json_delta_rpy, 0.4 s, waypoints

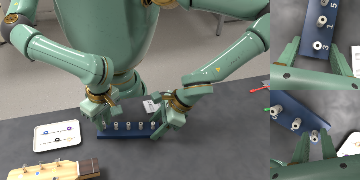R 430 169 44, 0 0 -100, 95 -30 0, 21. L 368 313 20, 19 -46 -87, -92 -39 0, 54. Camera 864 448 663, -68 -27 -69, -37 93 0

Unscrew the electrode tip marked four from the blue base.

{"right": {"position": {"x": -0.1, "y": 0.3, "z": -1.0}, "rotation": {"roll": -0.1, "pitch": 0.1, "yaw": -2.2}, "grip": 0.00}, "left": {"position": {"x": 0.1, "y": -0.9, "z": 0.4}, "rotation": {"roll": -0.1, "pitch": 0.1, "yaw": -0.5}, "grip": 0.40}}
